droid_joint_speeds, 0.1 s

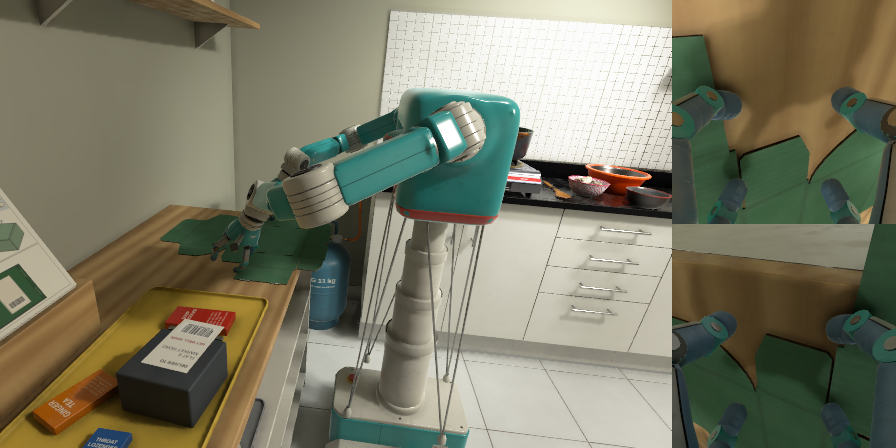R joints 50 42 -64 92 -137 59 107, 548 -175 831, 47 18 -87, -67 71 -22, 79, tips 0 -46 123, 43 0 123, 0 46 123, -46 0 123. L joints 58 47 -77 95 -135 54 119, 541 188 831, 47 -15 -87, 64 74 22, 79, tips 0 47 123, 43 0 123, 0 -46 123, -46 0 123. Torso joints 485. Base. Camera 201 1055 1303, 7 -93 -37, -99 -10 7

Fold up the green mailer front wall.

[-0.06, 0.16, -0.16, 0.44, -0.18, 0.08, 0.36, 0.37, 0.000, 0.000, 0.000, 0.019, 0.000, -0.001, 0.000, 0.000, 0.000, 0.000, 0.000, 0.000, -0.13, 0.13, 0.00, 0.42, -0.24, 0.16, 0.27, 0.37, 0.000, 0.000, 0.000, 0.000, 0.000, 0.000, 0.000, 0.000, 0.000, 0.000, 0.000, 0.000, -0.001, 0.000, 0.000, 0.00]
